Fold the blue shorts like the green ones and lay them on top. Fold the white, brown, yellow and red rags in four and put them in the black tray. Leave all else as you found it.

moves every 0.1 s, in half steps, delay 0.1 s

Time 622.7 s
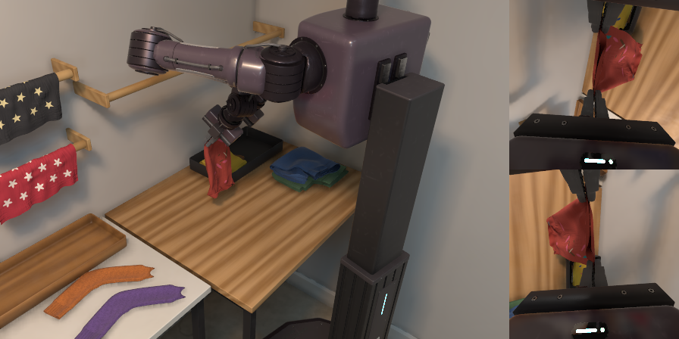C532 R482678594443578524431438538003e593654603 L468678569452578539569561462003e443588514

hold
hold
hold
hold
hold
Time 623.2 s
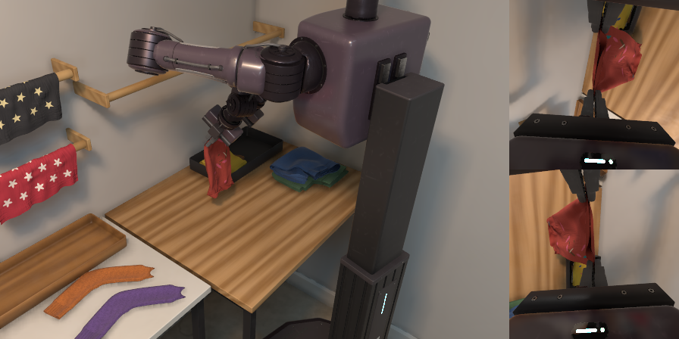C532 R482678594443578524431438538003e593654603 L468678569452578539569561462003e443588514

hold
hold
Re501508486
Re509520469
Re514522461
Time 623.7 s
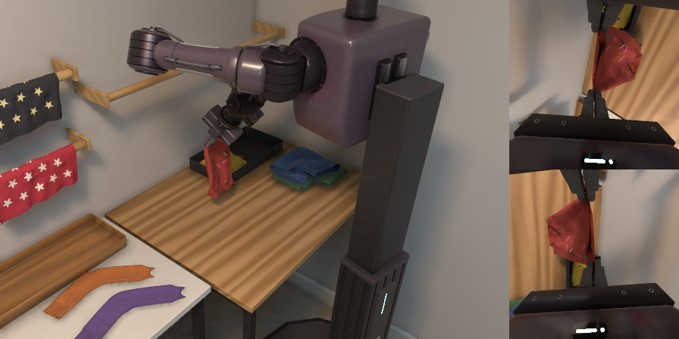C532 R482678594443578524431438538003e593654602 L468678569452578539569561462003e443588514

Re515518463
Re512516467
Re509514469
Re508512471
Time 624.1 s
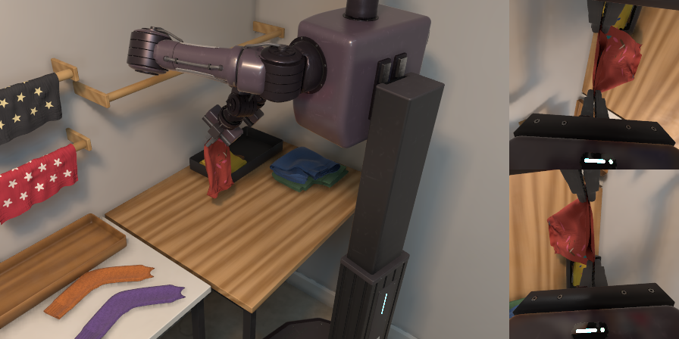C532 R482678594443579524431438538003e597659593 L468678569452578539569561462003e443588514

Re509514464
hold
hold
hold
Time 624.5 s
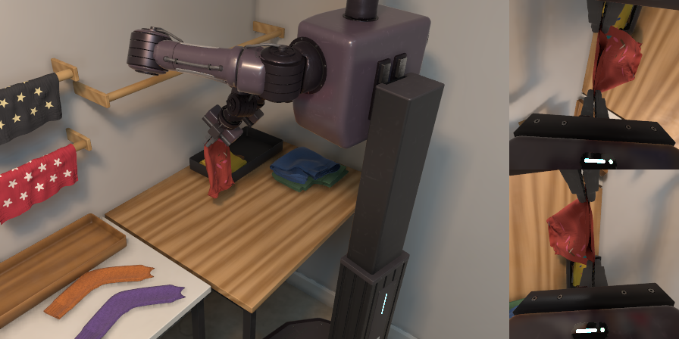C532 R482678594443579524431438538003e598662588 L468678569452578539569561462003e443588514

hold
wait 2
R503498501 L504498500
R504494510500502500500 L505494511e505486516
R503490524 L502490527e511470526
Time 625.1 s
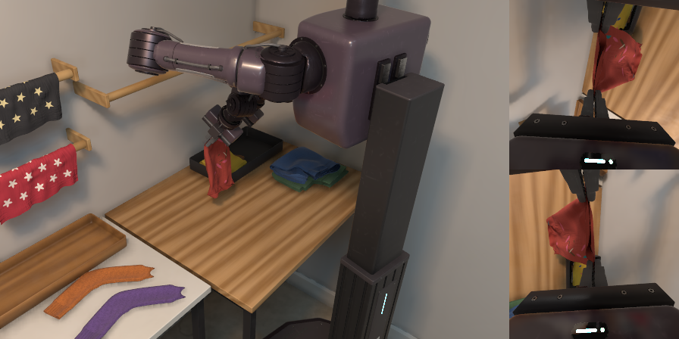C532 R482678594443578524431438538003e598662588 L468678569452578539569561462003e443588514

R504486540501504502500 L502484541499504503500e511474526
R506484552501506502500 L503482555499506503500e510486524
R509484556503506501500 L505482558501504502500e511492526
R512486554503506501500 L507484557501504502500e512496528
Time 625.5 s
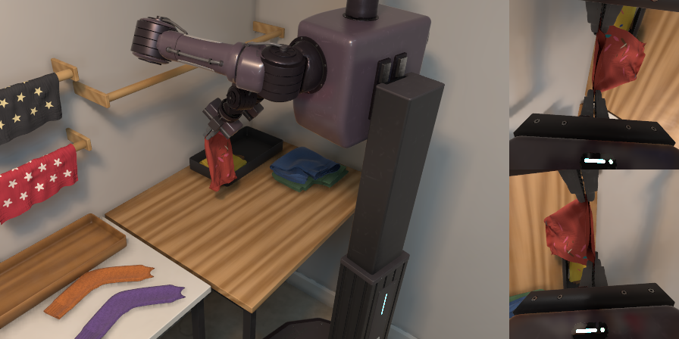C532 R482675603443578526433438540003e597662585 L468676578452578540568562460003e446583520

R516488553503506501500 L510486555501506502500e513496529
R518490552501506502500 L514490553501506502500e514496527
R521494550500506500500 L516494553503506501500e514504531
R523496549502506499500 L519496554e517506532
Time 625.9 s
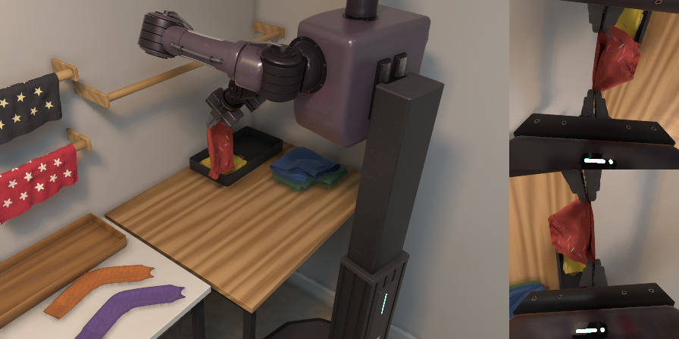C532 R485673615444578529435437542003e597663583 L469673591453578542565563458003e449582527

R523498549500506500500 L521496553500506500500e518506533
R524498551500506500500 L521496553500506500500e520502532
R526496550501506502500 L523498552500506500500
R529496550501506502500 L525498553501506502500
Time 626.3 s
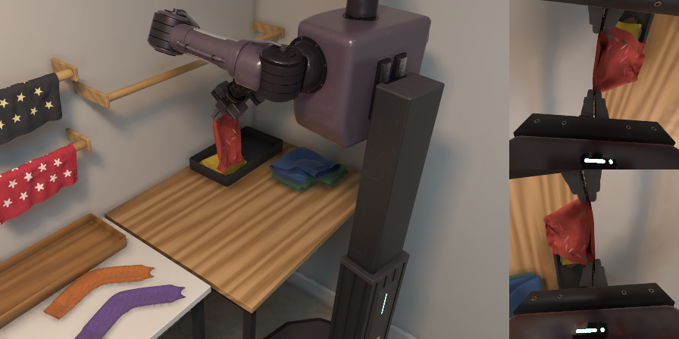C532 R489673626446578531436438545003e596664580 L473673603454577544564563456003e453583534

R530496549500506500500 L527496551501506502500
R532498548500506500500 L527496551500506500500
R532498544500506500500 L526498545
R528498537 L526498538502504499500
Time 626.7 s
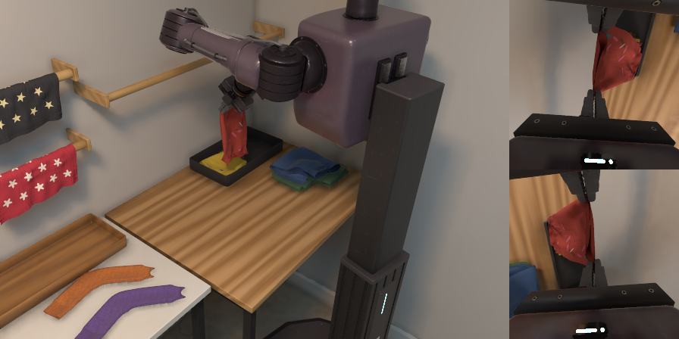C532 R496673638447578534438437547003e594664578 L479672615456577546562563453003e459584542

R523498526502504499500 L521498527
R515498517 L515498517501502502500e517500516
R509498506e492500495 L507498507e511496510
Re490500495 L502498499500502500500
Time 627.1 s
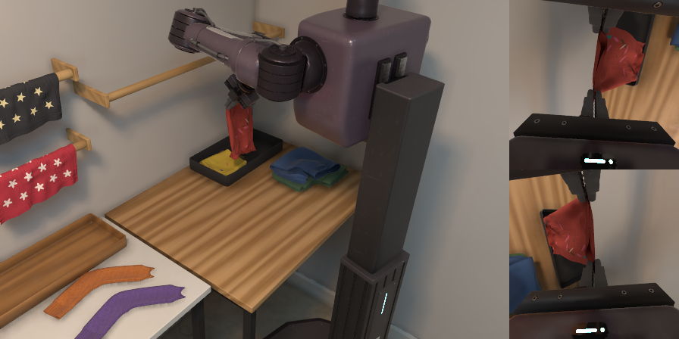C532 R501673645448578536439437549003e594664577 L483673623457577547561563452003e463585546

hold
hold
hold
hold
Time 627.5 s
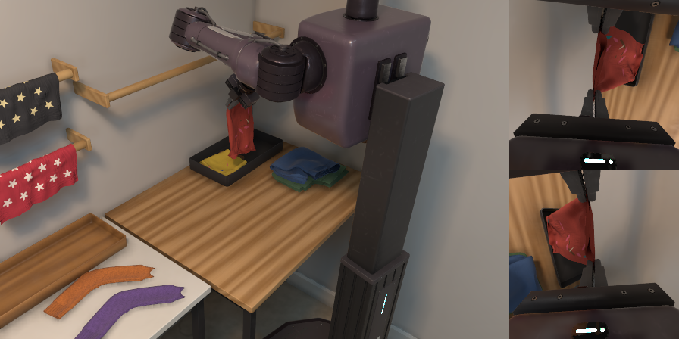C532 R501673645448578535439437549003e593664576 L483672623458577547560563451003e463585546

L499498498
L498498497
R501498497
hold
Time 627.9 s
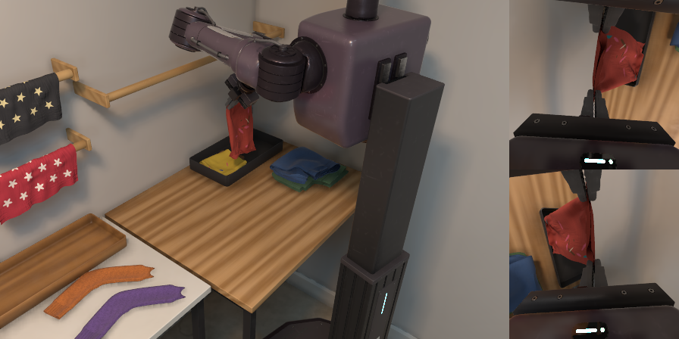C532 R501673645448578536439437549003e593664576 L483672623457577547560563451003e463585546

hold
hold
hold
hold
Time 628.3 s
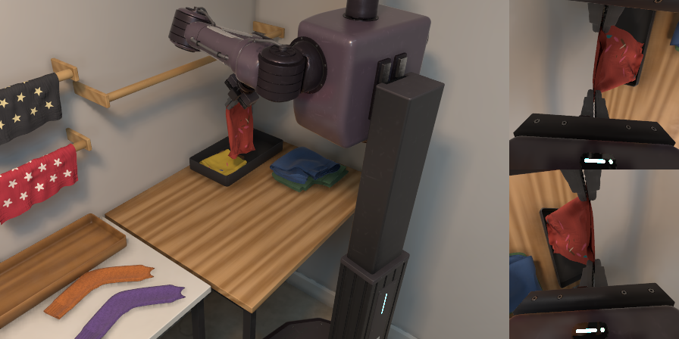C532 R501673645448578536439437549003e593664576 L483672623458577547560563451003e463585546

hold
R494500501 L494502501
R485504507 L485504507
R479510511 L477510509
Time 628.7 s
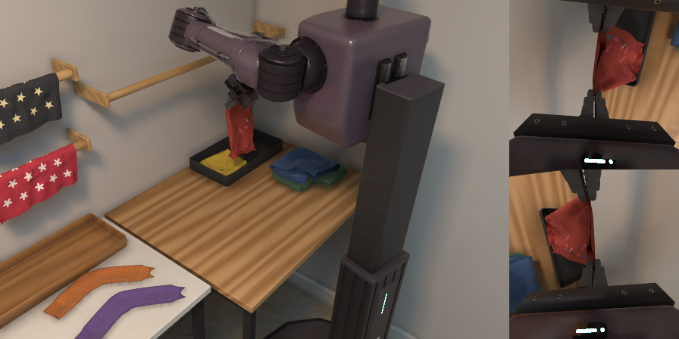C532 R500673645448578536439437549003e593664577 L482673623457577547560563451003e463585546

R477516512499500503500 L476518510
R480520510 L480524510
R487524506 L488526507
R491530505 L493528504
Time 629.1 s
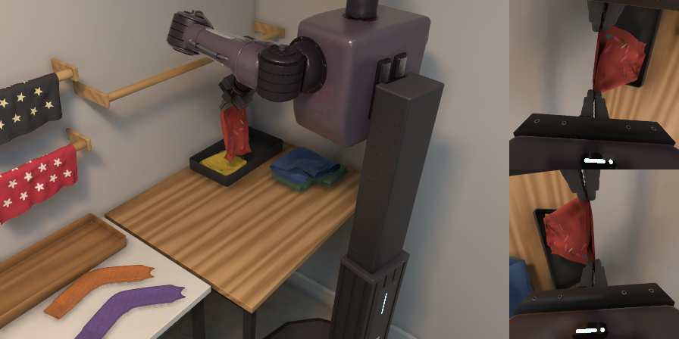C532 R495677648447577535440437549003e593663582 L477677626457577547560563451003e462587545

R493534504 L495532503
R493534504 L495534503e507516507
R493534504 L491534505
R490530506 L488532507
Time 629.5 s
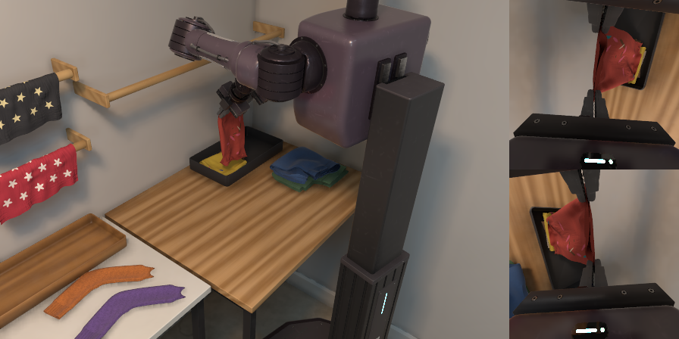C532 R493684650447577535440437549003e597662586 L476684628457577547560563451003e463591546

R486526508 L485526509
R481524512 L483524510
R481522514 L481524512
R481522514 L481522514
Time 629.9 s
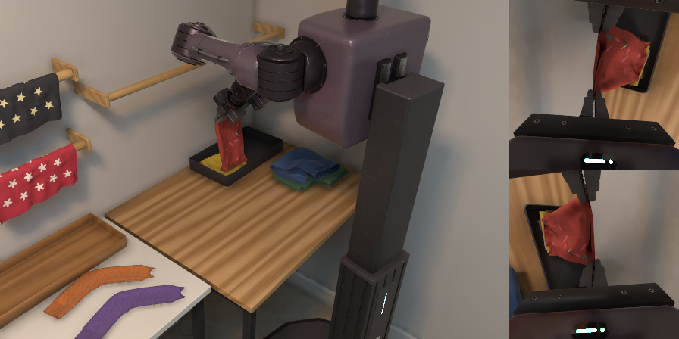C532 R490691652447577535440437549003e596661589 L472691630457577547560563451003e464594547

R481522514500500500500 L481524514
R481524512499500498500 L481524512499500498500
R481524512 L481524512
R481524512 L481524512
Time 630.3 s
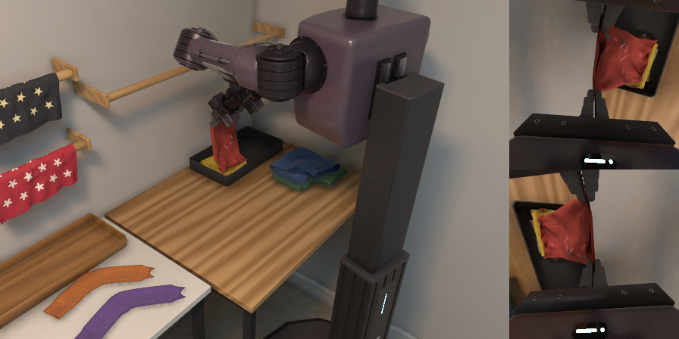C532 R486697656448578535439438549003e593659593 L468697634458578547561562451003e465598548

R481524512 L481524512e516516511
R482522513499500498500 L482524513499500498500
R482524513 L482522513
R481524512499500498500 L481522512499500498500
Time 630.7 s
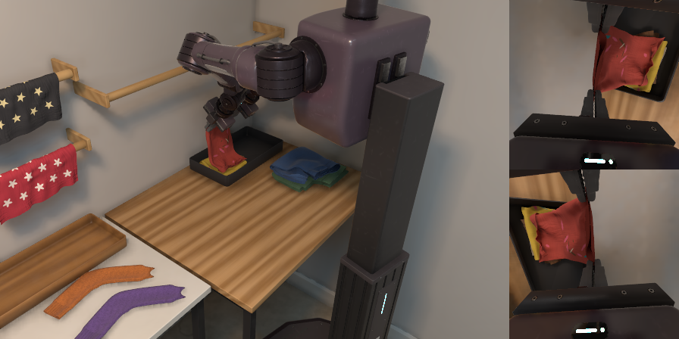C532 R481702660449579534439438550003e588657596 L463703637459578546561562451003e467601549

R481522514 L481524512
R481522514499500498500 L480522513499500498500
R481522512 L482522513
R483520510499500498500 L484520512499500498500e519534505
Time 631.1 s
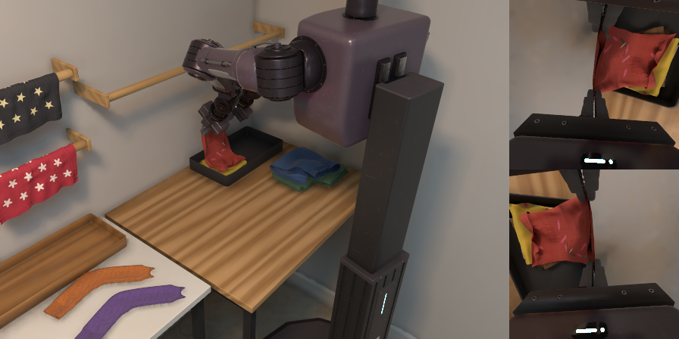C532 R477708663450580533438440550003e581653599 L459708641460580545562560450003e471606551

R487516510 L486518508e517534501
R490510506 L489512505
R495506503 L492506502
hold
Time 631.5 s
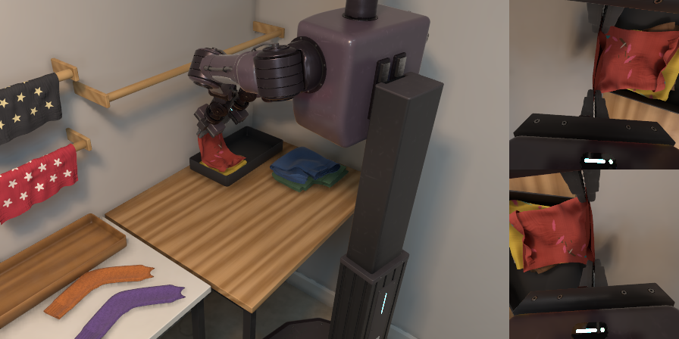C532 R473713666450580533437441550003e576650601 L455713644460580545563559450003e473612551

R502498496499500498500
L501496497
hold
hold
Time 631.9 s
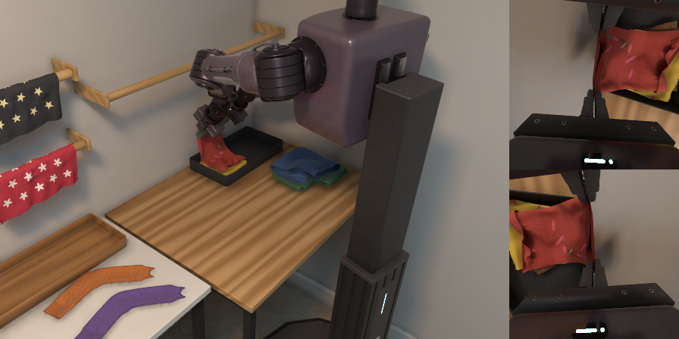C532 R473713666451581532437441551003e575650601 L455713644460580545563559450003e474612551

hold
hold
R501496497
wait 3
R502504499 L501504497499502498500
R502512499 L501510497
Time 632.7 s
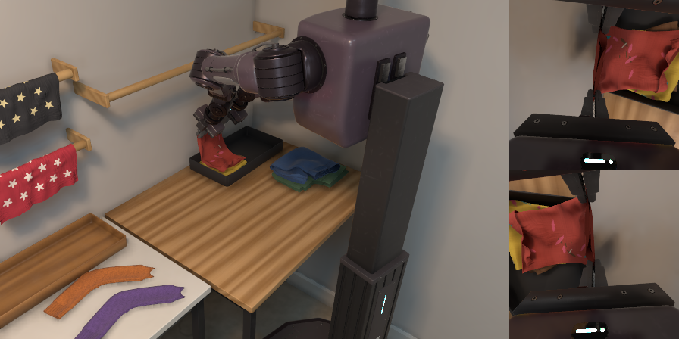C532 R473713666451581532437441551003e575650601 L455713644460580545563559450003e474612551

R505520497499502498500 L506516494499502498500
R512522493498502497500 L511520491498500497500
R519520486497500495500 L517522485497500495500
R525518483495500496500 L523518481496500493500
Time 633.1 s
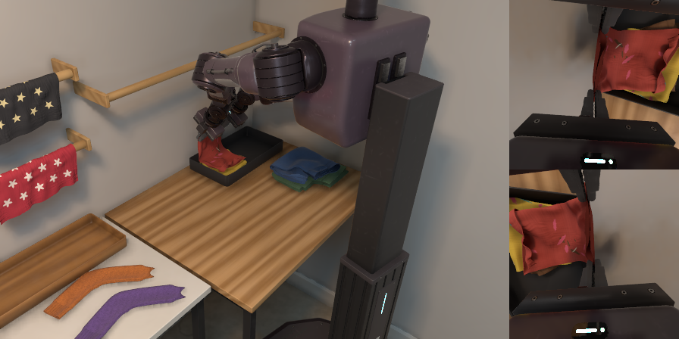C532 R473717666452582532436443552003e574649601 L456717644462582544564557448003e476615552

R523516481494500494500 L524516478494500494500
R525518480493500493500 L524518478494500494500
R525516483496500493500 L523518481495500491500
R523516484496500493500 L522516482495500491500
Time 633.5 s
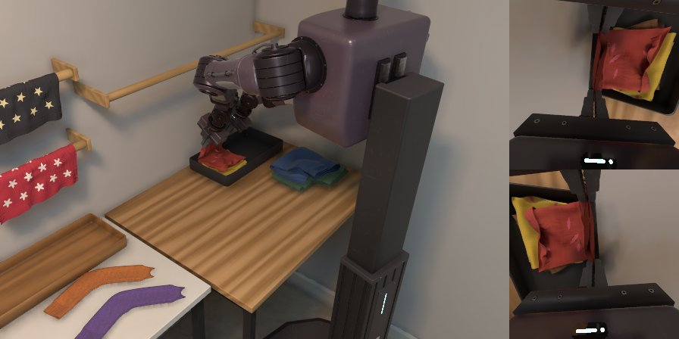C532 R478722662456585528434448554003e576651600 L461722640466585541566552446002e476617551

R522518482493500493500 L521516480494500494500
R522518482494500494500 L522518479494500494500
R523518481496500493500 L523518481496500493500
R525518483496500493500 L522518482496500493500
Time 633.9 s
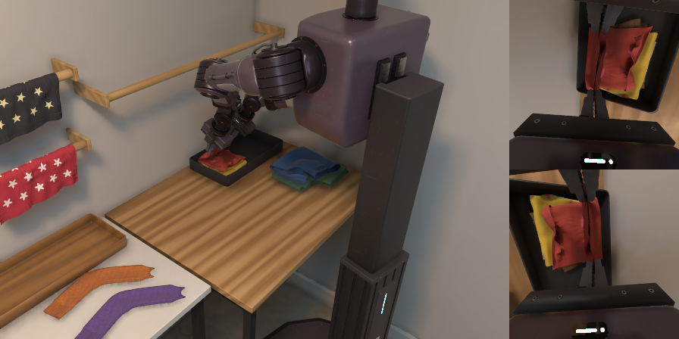C532 R483726659460588525431453556003e578652599 L465726637471588537569546444002e477619550

R522518482494500494500 L520518483494500494500
R520518483494500494500 L522518482494502494500
R520518483496500493500 L521518480496500493500
R521518480496500493500 L518516480496500493500
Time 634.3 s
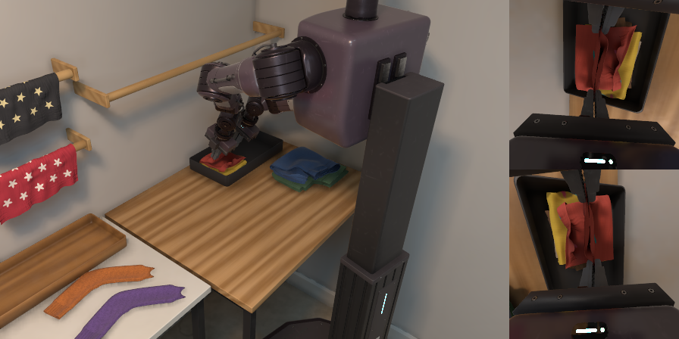C532 R488731656464591521429459557003e580654598 L470731633475591534571540442002e478621550

R519514481496500493500 L517514482494500494500
R517512485496500493500 L517512482494500494500
R514508489 L513508487
R509506492498500497500 L508506490499500498500
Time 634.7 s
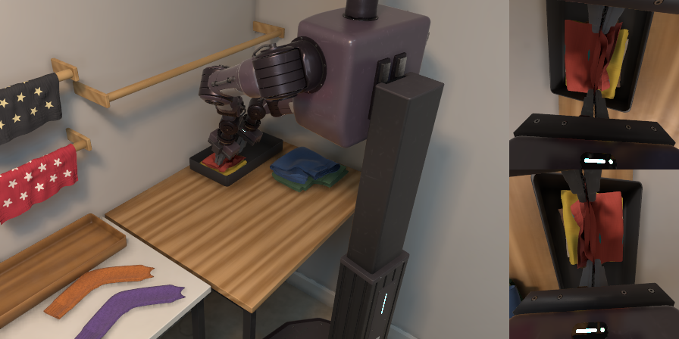C532 R492735652469593518427464559003e581655597 L474735630480593530573535441002e479623550

R506502494e488498496 L506502494499500498500
hold
hold
hold
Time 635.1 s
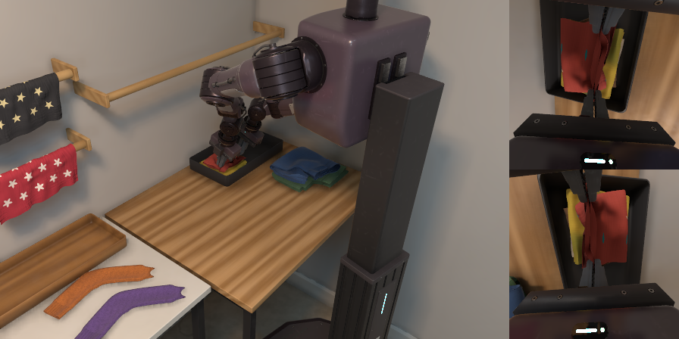C532 R493736651470594517427466559003e581655595 L475736629481594529573534441002e480624550

R504502495 L503502493e509500504
R507506493 L506506491e509502504
R509506492 L509504492e508504502
R507504493500500500513 L506504491500500500514
